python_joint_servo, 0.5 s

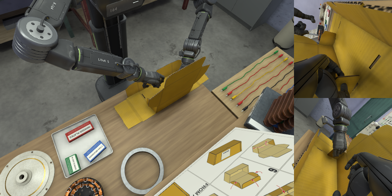R joints 100 41 -134 117 12 -12 69, 450 -55 109, 17 17 -97, 36 91 22, 33, tips 13 8 93, 13 71 93, 5 37 62, -8 34 56, -18 33 50. L joints 46 50 -77 107 42 -32 -28, 497 118 30, 53 8 -84, -12 99 1, 0, tips 11 -27 91, 17 -39 90, 5 -39 53, -8 -36 45, -18 -35 43. Torso joints 753. Base. Camera 762 -368 778, -36 32 -88, 57 82 6
right.servo_j([1.753, 0.712, -2.335, 2.041, 0.217, -0.206, 1.199])
right.gripper.move(0.033)
right.move_thumb(0.013, 0.008, 0.093)
right.move_index(0.013, 0.071, 0.093)
right.move_middle(0.005, 0.037, 0.062)
right.move_ring(-0.008, 0.034, 0.056)
right.move_little(-0.018, 0.033, 0.050)
left.servo_j([0.798, 0.872, -1.346, 1.870, 0.733, -0.558, -0.481])
left.gripper.move(0.000)
left.move_thumb(0.011, -0.027, 0.091)
left.move_index(0.017, -0.039, 0.090)
left.move_middle(0.005, -0.039, 0.053)
left.move_ring(-0.008, -0.036, 0.045)
left.move_little(-0.018, -0.035, 0.043)
torso.move(0.753)
base.move(0.000, 0.000, 0.000)

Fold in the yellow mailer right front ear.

right.servo_j([1.217, 1.146, -2.078, 2.374, -0.306, -0.724, 1.526])
right.gripper.move(0.034)
right.move_thumb(0.013, 0.007, 0.093)
right.move_ring(-0.009, 0.034, 0.056)
left.servo_j([0.802, 0.856, -1.368, 1.822, 0.778, -0.523, -0.512])
left.move_thumb(0.017, -0.049, 0.077)
left.move_index(0.020, -0.026, 0.078)
left.move_middle(0.005, -0.038, 0.054)
left.move_ring(-0.009, -0.037, 0.047)
torso.move(0.754)
